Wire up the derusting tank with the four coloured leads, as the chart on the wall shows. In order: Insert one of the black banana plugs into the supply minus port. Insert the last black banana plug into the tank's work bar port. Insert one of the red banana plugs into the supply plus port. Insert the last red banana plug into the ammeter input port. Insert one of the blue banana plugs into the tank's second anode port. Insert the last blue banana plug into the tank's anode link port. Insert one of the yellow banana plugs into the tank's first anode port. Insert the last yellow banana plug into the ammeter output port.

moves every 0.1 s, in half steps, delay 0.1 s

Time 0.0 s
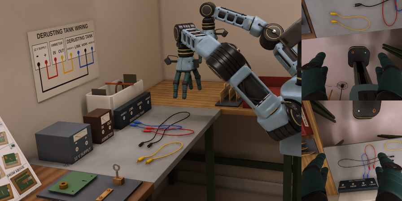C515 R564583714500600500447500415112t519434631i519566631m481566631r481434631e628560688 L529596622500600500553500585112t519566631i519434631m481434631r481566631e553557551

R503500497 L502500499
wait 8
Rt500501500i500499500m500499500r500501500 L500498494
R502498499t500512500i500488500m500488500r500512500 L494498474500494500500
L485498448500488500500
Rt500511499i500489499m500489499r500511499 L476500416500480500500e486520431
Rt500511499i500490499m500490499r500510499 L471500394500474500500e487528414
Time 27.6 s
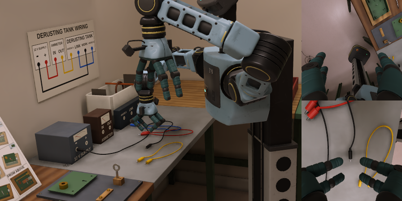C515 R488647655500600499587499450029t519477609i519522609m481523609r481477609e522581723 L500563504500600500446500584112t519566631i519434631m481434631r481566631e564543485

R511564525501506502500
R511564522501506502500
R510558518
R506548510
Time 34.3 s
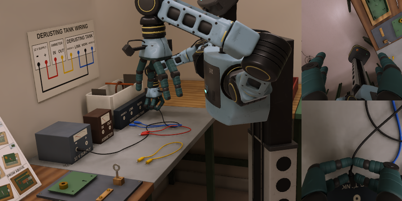C515 R496656755500600500443500418000t519495609i519508609m481511608r481487608e563575729 L500563504500600500446501584112t519566631i519434631m481434631r481566631e564543485

R478496508t500505496r500508495
R469496513m500493495
R468496514
R473496512503500500500
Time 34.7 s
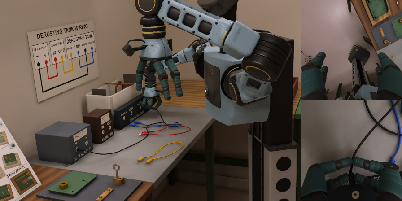C515 R491656757500600499443500418000t519495609i519508609m481511608r481487608e558576730 L500563504500600500446501584112t519566631i519434631m481434631r481566631e564543485

R481496508
R487498506
R490498506
R488500505500498500500
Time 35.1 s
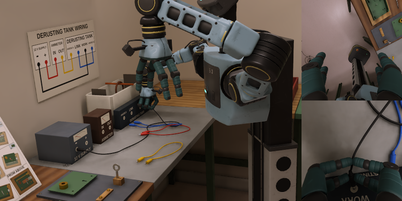C515 R488655759500600500443501418000t519495609i519508609m481511608r481487608e555576730 L500563504500600500446501584112t519566631i519434631m481434631r481566631e564543485

R491500505500496500500
R494502505501488502500
R495504507501482502500
R498506504500480500500
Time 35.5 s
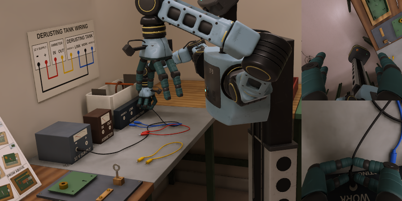C515 R487656760500600501446501416000t519495609i519508609m481511608r481487608e553576730 L500563504500600500446500584112t519566631i519434631m481434631r481566631e564543485

R498504501500482500500
R498504501500488500500m500493496
hold
hold
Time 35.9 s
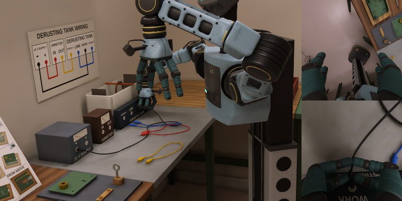C515 R487657760500600501454501411000t519495609i519508609m481510608r481487608e553577730 L500563504500600500446500584112t519566631i519434631m481434631r481566631e564543485

hold
R497500500t500507495i500489492m500491494r500511493
R496498498t500513488i500481482m500483485r500519483
R494498500t500517481i500475470m500476473r500525471
R490496501t500518480i500475468m500476472r500526470
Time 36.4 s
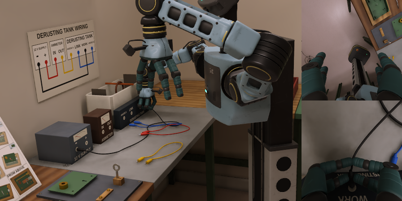C515 R487656760500600501454501411000t519496608i519507608m481509607r481488608e553577730 L500563504500600500446500584112t519566631i519434631m481434631r481566631e564543485

R485498504
R484498506i500476469
R484500506
R484500506
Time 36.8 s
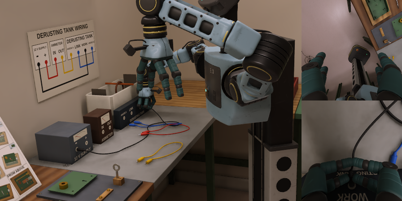C515 R486656761500600501454501411000t519497607i519506608m481508607r481488608e552577730 L500562504500600500446500584112t519566631i519434631m481434631r481566631e564543485

hold
hold
Rr500524472
hold
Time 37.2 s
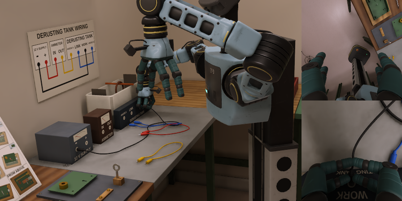C515 R485656761500600501454501411000t519497607i519506608m481508607r481490607e551577730 L500563504500600500446500584112t519566631i519434631m481434631r481566631e564543485

hold
R497504500
R503504497
hold
R503502497
hold
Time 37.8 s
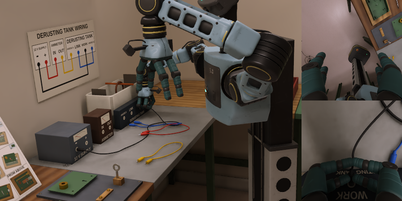C515 R485656761500600501454501411000t519497607i519506608m481508607r481489607e552577730 L500563504500600500446500584112t519566631i519434631m481434631r481566631e564543485

hold
Rt500516483i500476470r500524473
Rt500509489i500482480m500483482r500518482
Rt500494498i500499495m500499496r500503496
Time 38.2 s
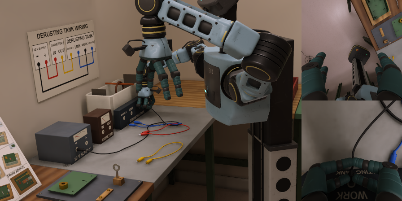C515 R485656761500600501454500411000t519497607i519506608m481508607r481489607e552577730 L500563504500600500446500584112t519566631i519434631m481434631r481566631e564543485

Rt500483502i500514501m500512502r500490502
Rt500482503i500518503m500515503r500487503
Rt500486503i500518502m500516504r500487503
Rt500494501i500512501m500507502r500493502
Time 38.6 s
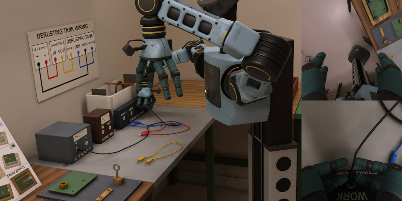C515 R485656760500600501455501411022t519480609i519518609m481519608r481480609e552577730 L500563504500600500446501584112t519566631i519434631m481434631r481566631e564543485

Rt500499500i500503500m500502500r500498500
Ri500498500r500501500
hold
hold
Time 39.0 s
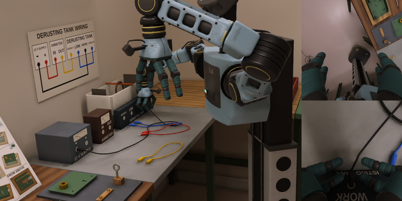C515 R485656760500600501455501411031t519477609i519524609m481523609r481477609e552577730 L500562504500600500446501584112t519566631i519434631m481434631r481566631e564543485

hold
R502494499
R507480496
R513462494
R520440486e537498500
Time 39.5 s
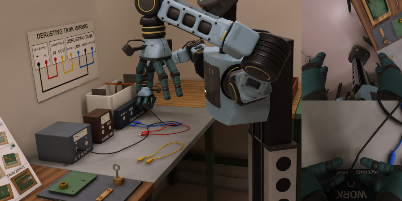C515 R486654760500600501455501411029t519477609i519523609m481523609r481477609e552576730 L499563505500600500446501584112t519566631i519434631m481434631r481566631e564543485

R521428472498498501500e544498497
R515436440500490500500e541496496
R505454410499480498500e536496496
R493480383499472498500e523496496
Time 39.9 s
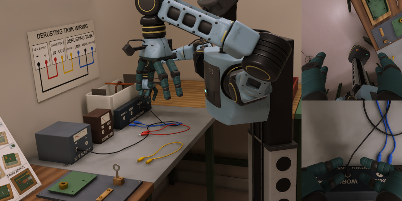C515 R489643754500600501458501409029t519477609i519523609m481523609r481477609e560576730 L500562505500600500446501584112t519566631i519434631m481434631r481566631e564543485

R487500370499470498500e507500499
R484510364499468498500
R485514361497468500500
R483514360497468500500
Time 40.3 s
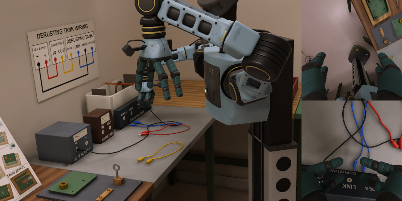C515 R486643728500600502477502403029t519477609i519523609m481523609r481477609e561575730 L500563504500600500446501584112t519566631i519434631m481434631r481566631e564543485

R483514360497468500500
R482514361497468500500
R483514365497470500500
R486512381497474500500
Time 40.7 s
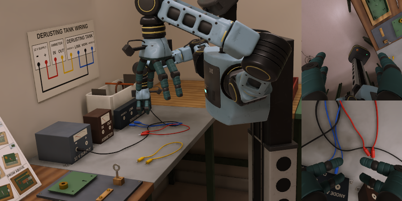C515 R482645704500600501496501400029t519477609i519523609m481523609r481477609e553576730 L500563504500600500446501584112t519566631i519434631m481434631r481566631e564543485

R491510403497478500500
R495506439
hold
R501500492498498501500
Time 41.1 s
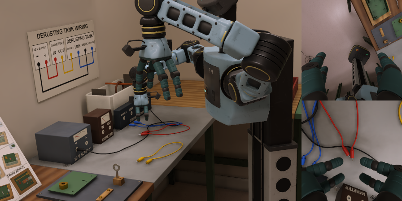C515 R481647691500600501505501400029t519477609i519523609m481523609r481477609e546576730 L499563504500600500446501584112t519566631i519434631m481434631r481566631e564543485

hold
hold
R513520515500498500500
R524540532
